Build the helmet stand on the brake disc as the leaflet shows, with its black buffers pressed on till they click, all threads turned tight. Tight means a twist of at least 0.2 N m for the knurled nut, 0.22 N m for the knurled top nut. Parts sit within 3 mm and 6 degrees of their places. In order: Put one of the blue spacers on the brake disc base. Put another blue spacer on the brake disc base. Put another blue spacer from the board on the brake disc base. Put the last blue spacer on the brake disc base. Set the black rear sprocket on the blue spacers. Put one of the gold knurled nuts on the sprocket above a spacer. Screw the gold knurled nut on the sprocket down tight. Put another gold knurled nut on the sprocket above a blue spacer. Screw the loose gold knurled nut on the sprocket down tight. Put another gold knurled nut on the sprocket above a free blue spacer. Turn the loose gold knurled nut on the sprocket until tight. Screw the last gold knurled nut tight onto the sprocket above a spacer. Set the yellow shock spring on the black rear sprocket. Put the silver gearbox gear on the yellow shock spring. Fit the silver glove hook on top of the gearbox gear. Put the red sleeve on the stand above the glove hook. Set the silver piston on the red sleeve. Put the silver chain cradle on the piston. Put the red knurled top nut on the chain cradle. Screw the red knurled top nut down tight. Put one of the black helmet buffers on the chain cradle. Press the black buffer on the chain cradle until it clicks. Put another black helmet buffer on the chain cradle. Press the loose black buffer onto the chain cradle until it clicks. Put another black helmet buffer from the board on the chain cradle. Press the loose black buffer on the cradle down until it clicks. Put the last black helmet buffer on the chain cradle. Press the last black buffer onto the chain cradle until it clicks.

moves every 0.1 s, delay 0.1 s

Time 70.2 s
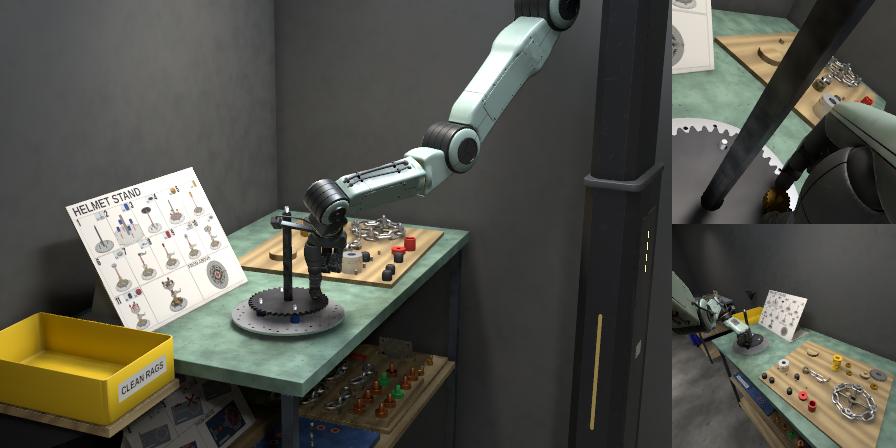C515 R489670740492600505507496600014t519533649i521578650m508553576r487551568e562600760

R500500501500468501500t500501500i499501500m500499506r500499505
R500500502500465501500t500501500m500498508r500499506
R500500501500462501500m500498509r500499507
R500500501500461501500m500500503r500499506
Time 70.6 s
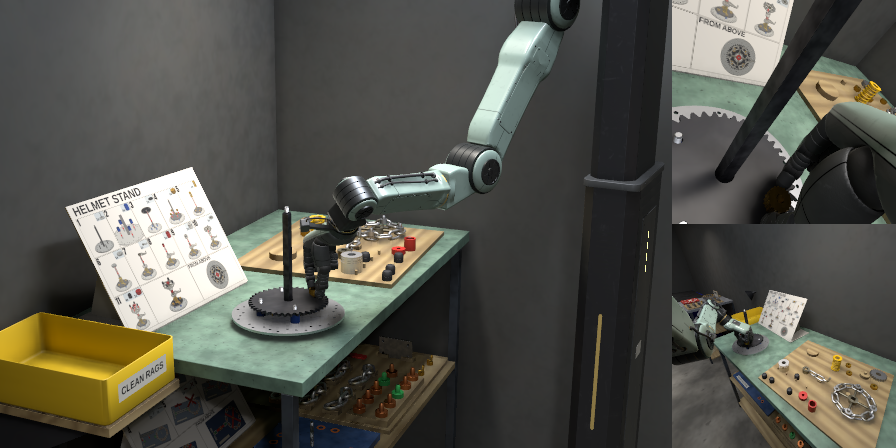C515 R489670740491600500459496591014t519533649i520580651m509552581r487550572e576614770

R499500501499461501500m499500503r500499505
R499501501499462500500t500499500m499500503r500499504
R499501501499463500500m500500503
R499500501499466501500m500501502
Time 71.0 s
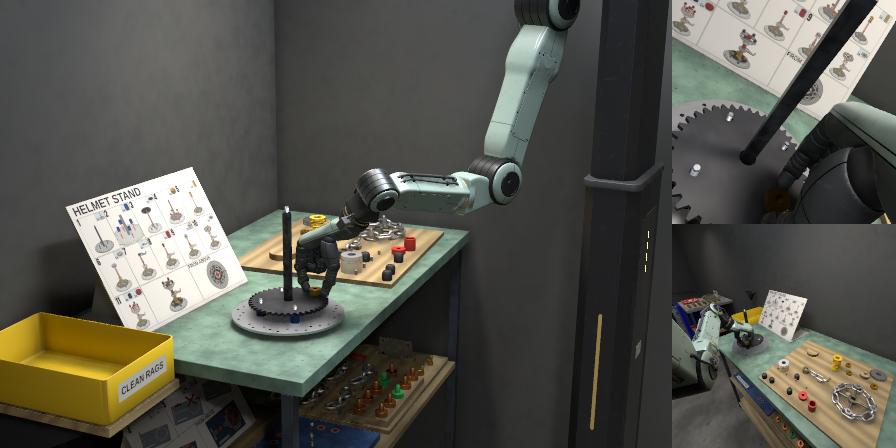C515 R489670740493600495415497553013t519533649i520580651m508551586r487548579e589623783

R499500500499470501500t500502500i500497500m500502502
R499500499499479501500t500501500
Rt501507499i501492498m500501500r500500499
R500500500499508500500t500501500i500497500m500500501r500501500
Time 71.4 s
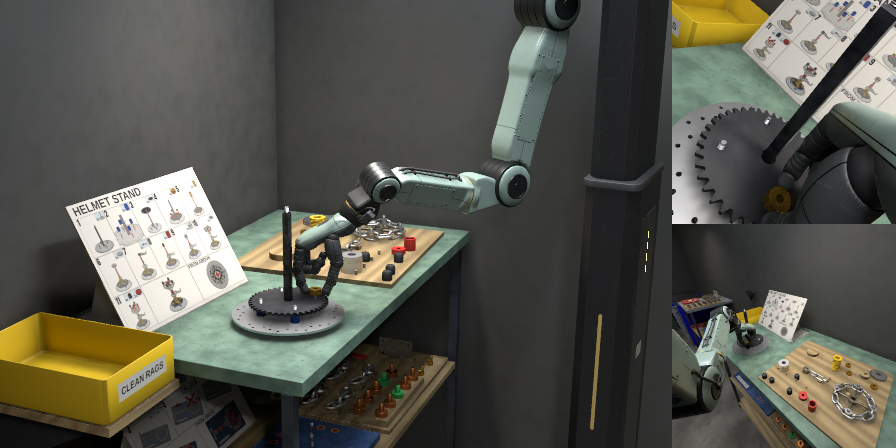C515 R489670741495600492401496512013t519533649i520578651m508552589r487548580e595625790

R501501500500522500500t500501500i500497500
R501501499500530500500t501509498i502490498m500500499r500500499
R501500499500535500500t502516495i503483494m500500496r500500496
R501500499500537500500t501512496i502486495
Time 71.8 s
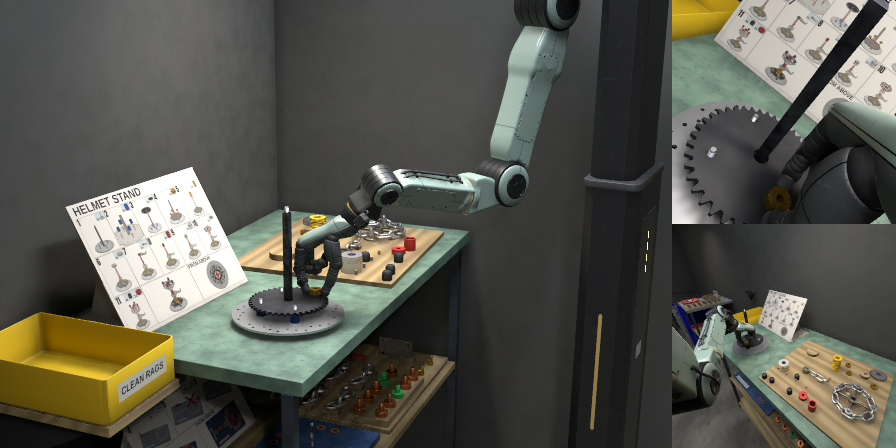C515 R489671741493599493407496537010t519535649i521576651m508552589r487549579e593624787

R501500499501538499500t501508498i501490497m500500496r500500496
R501499499501539499500t501509498i501490497m500500496r500500497
R501499499501540499500t502514497i502486496m500500496r500500497
R501499499500539499500m500500496r500500497
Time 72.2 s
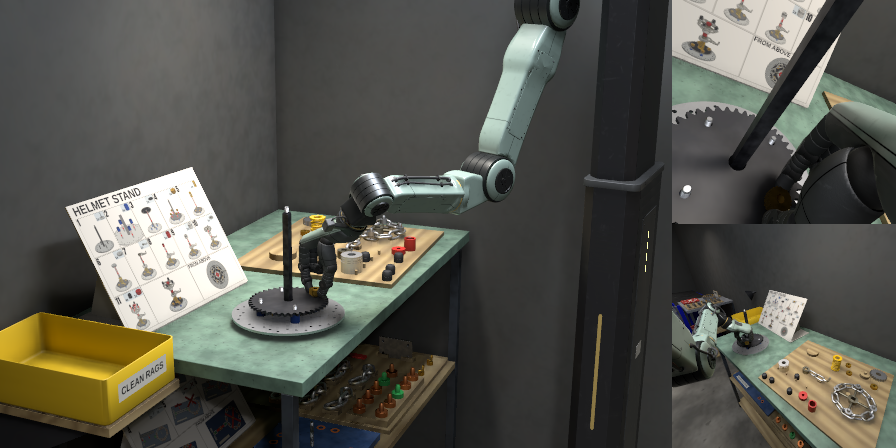C515 R489671740490599498442496581009t519536648i521575650m508553584r487549574e582618775

R501499499500536499500m500500496r500501497
R501499499501533499500t502511497i502487496m500500496r500501497
R500499499501528499500t502509498i502489497m500500497r500501497
R500499500500524500500t501508498i501490497m500501497
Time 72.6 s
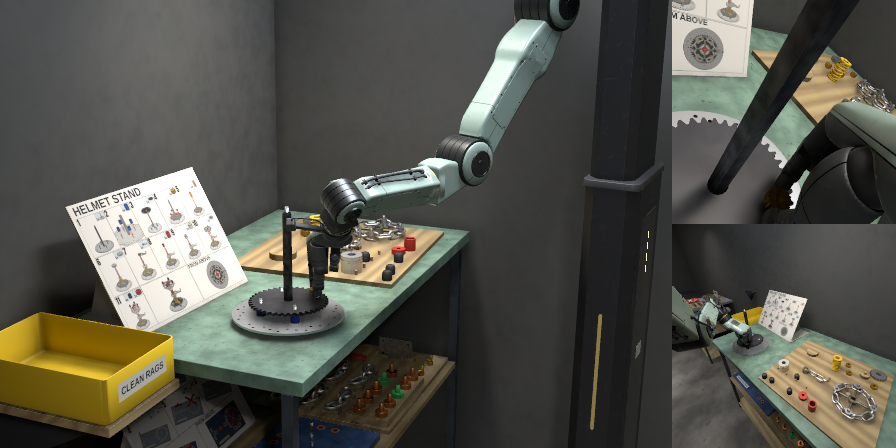C515 R489671740491600503493496600008t519536648i521575650m508553579r487550570e567605762

R500499500499521500500t501507498i501491498r500501498
R500500500499519499500r499502499
R500499500500512499500i501492498
hold
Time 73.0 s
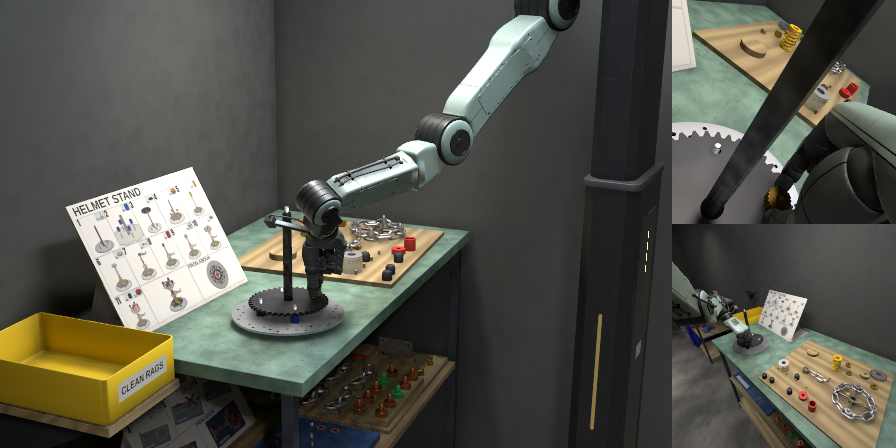C515 R489671740492600506526496596010t519536648i521575650m508554576r487551568e555592756

Rt502507499i501493498
hold
R501500500
Rt501506498i500494498
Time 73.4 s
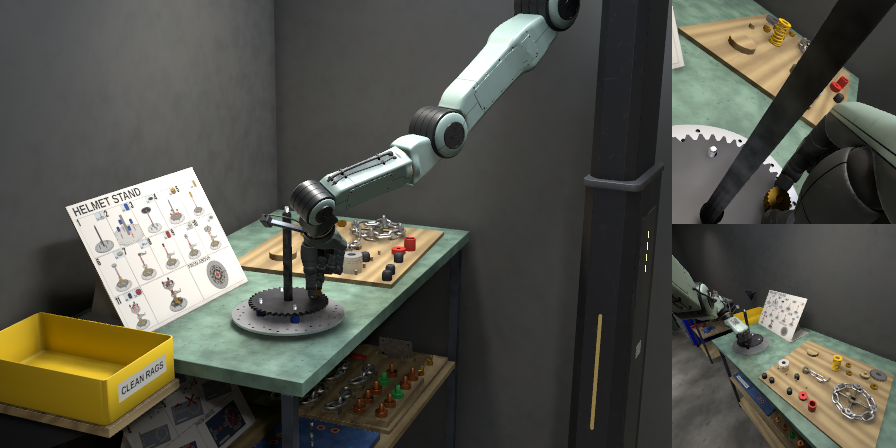C515 R489671740493600507530496595010t520535649i521575650m508554576r486552568e554590755

R500500500500501500500t500503499i500497499
R500499500500503500500t499500500i501500500
R500499500500499500500t500499500i500501500
R500500500500490500500
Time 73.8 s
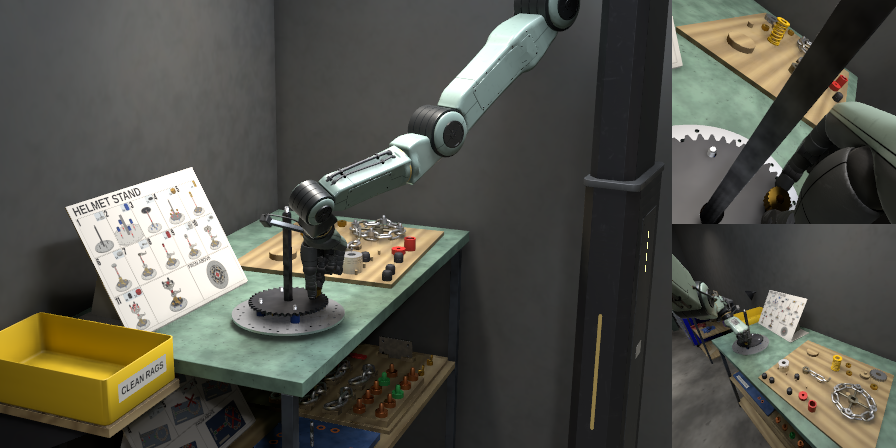C515 R489671740493600507532496595011t519535648i521576650m508554576r486552568e553589755

R501500500500483500500t501499500i500501500
R501500501500480500500t500498500i500501500
R501500501500477501500t500497500i500502500
R500500501500472501500t500498500
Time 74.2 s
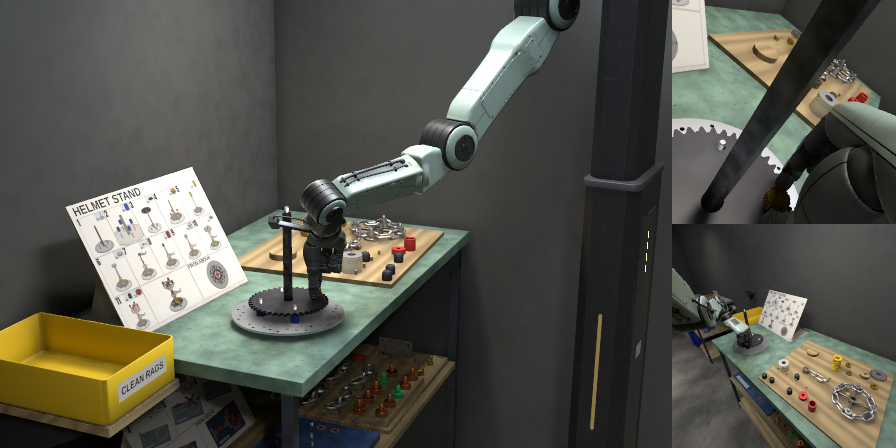C515 R489670740492600505511496599013t520533649i521578650m508554576r486552568e561599759

R500501501500469500500
R500501501500467501500t500501500m500499505r500498505
R500500501500464501500m500500507r501497508
R500500501500461501500m500500507r501497508
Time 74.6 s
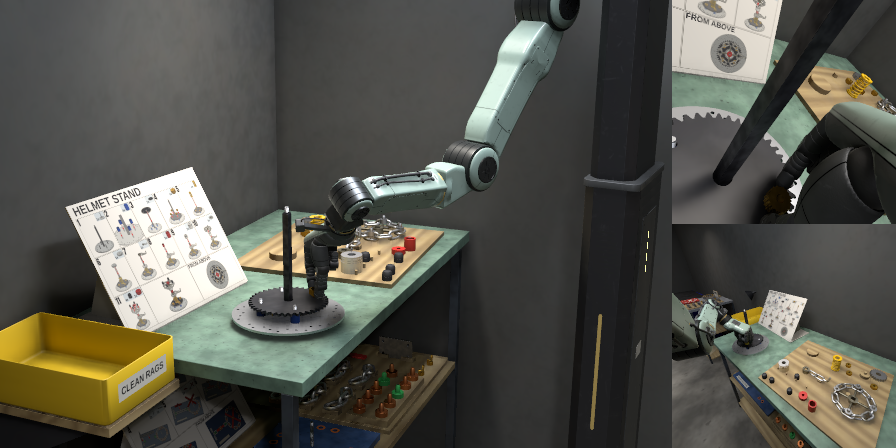C515 R489671740491600501466496594016t520532649i521579650m508553577r486551569e575612768

R500500501500461501500i499500500m500500505r500499506
R500501501500461501500m500501504r500500504
R499501501499462500500m500500503r500500503
R499501501499465500500m500500503
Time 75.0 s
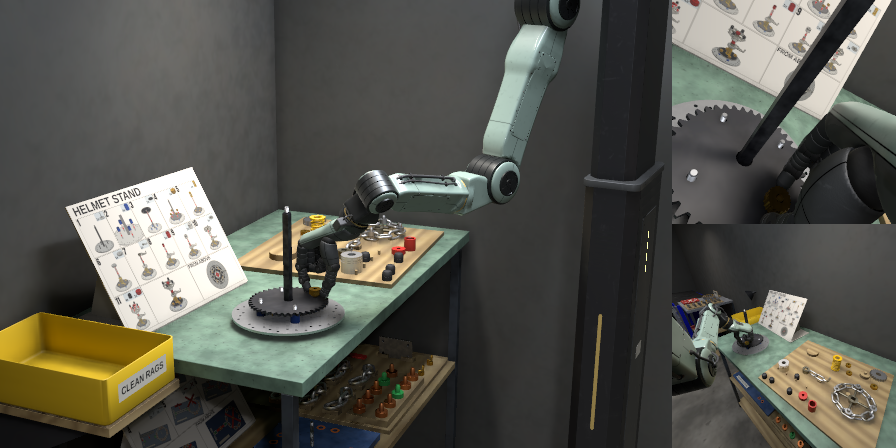C515 R489670740492600496419496559015t520532649i520580650m508553585r486549578e588622781

R499500501499467501500
R499500500499474501500t500503500i501496500m499499503
R499500500499485500500t500502500i501497499
R499500499499499500500t500509498i501489497m500500499r500500498
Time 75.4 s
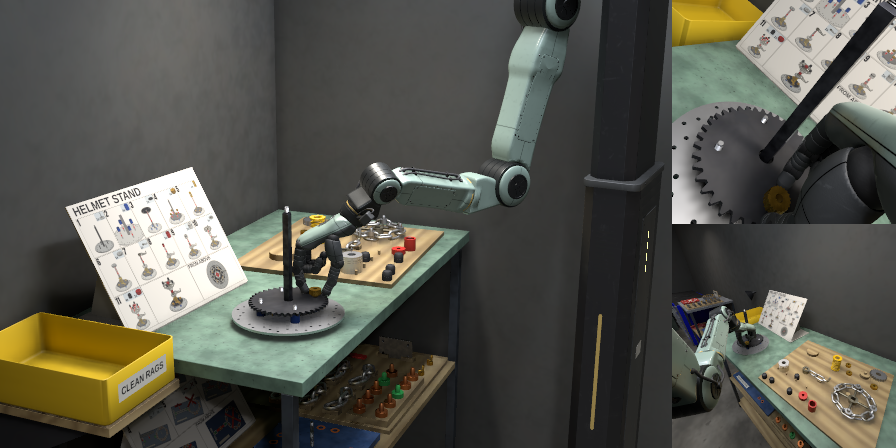C515 R489670741495600493401496514014t520533649i520579650m508553588r487549580e595625790

R500501499499516500500t501517495i502482494m500500496r500500496
R501501499500528500500t502524492i504476492
R501500499500533500500m500500496r500500496
R501500499500535500500t504523493m500500496r500500497
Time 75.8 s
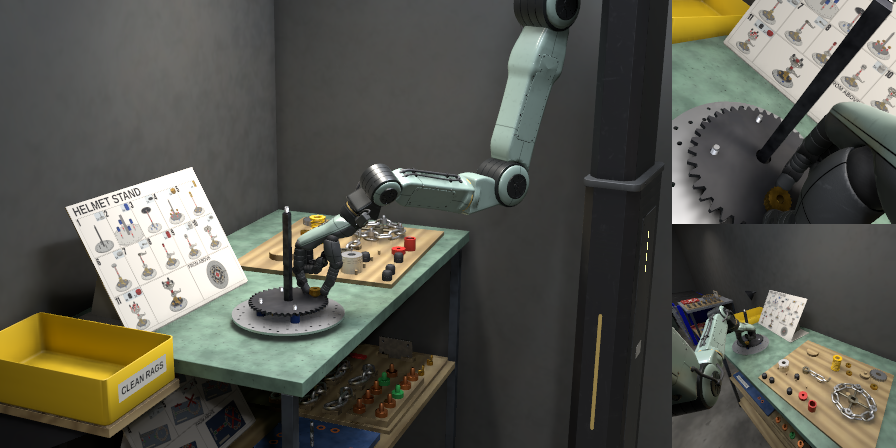C515 R489671740494600493405496532008t518537648i521575649m508552586r487549576e593625788

R501500500500537500500t505522493m500500496r500500497
R501500499501539499500t506521494i502479493m500500496r500501497
R501500499501540499500t506519494i502481493m500500496r500501497
R501500499501540499500t505517495i502483494r500501497
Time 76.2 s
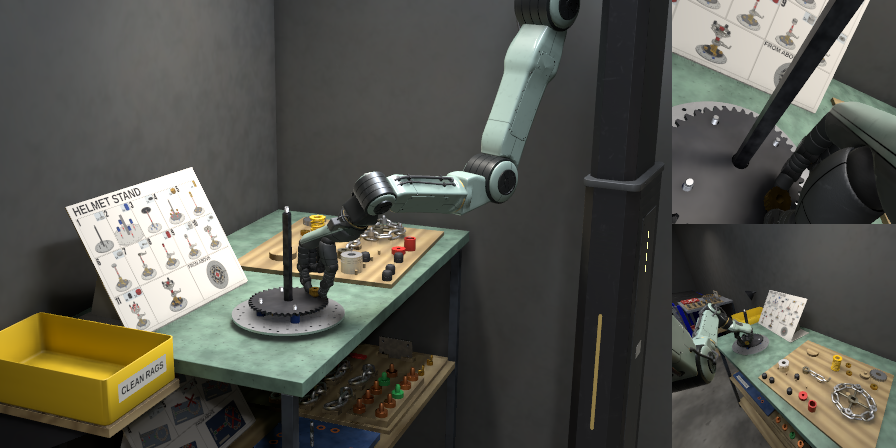C515 R489671740490599497436496577008t518537648i522575650m508553581r487549572e584619776

R501500499500538499500t504515496i502485495m500500497r500501497
R500500499500534499500m500501497
R500500499500531499500t503514496i502485496r500501498
R500500499500526499500i502486496m500501499r500501499
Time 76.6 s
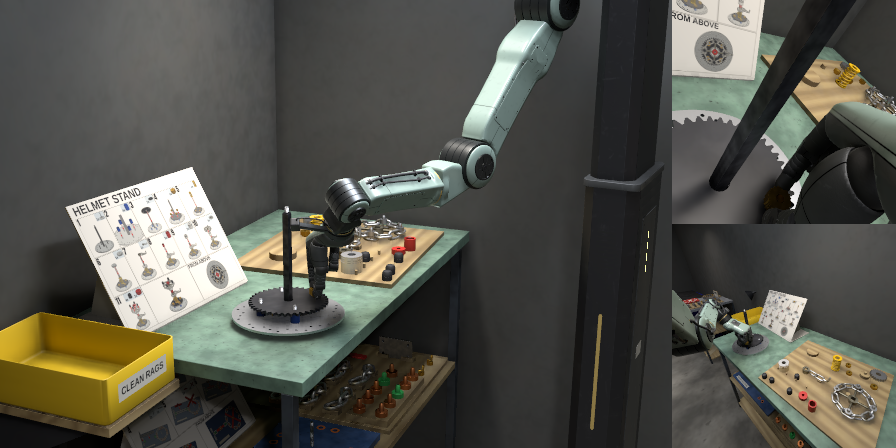C515 R489671740490599502487496599008t519537648i521575650m508553577r487550569e569607764

R500500500500523499500
R500500500500521499500t503513497i502486496
R500500500500517499500t501507498i501493498
R501500500500511499500t499500500i500501500
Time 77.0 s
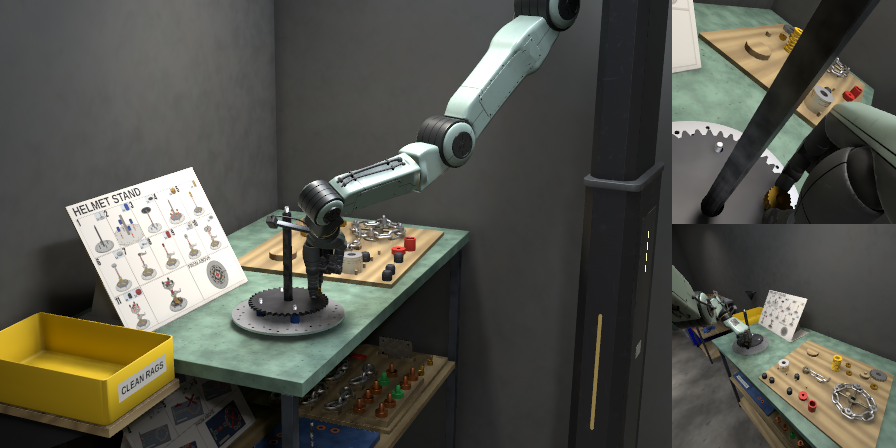C515 R489671740492599506524496597009t520536648i521575650m508554576r487551568e556593757

R501500500500501500500t500499500
R500500500499489500500i500501500
R500500501499482500500i500501500
R501500501500480500500t500499500
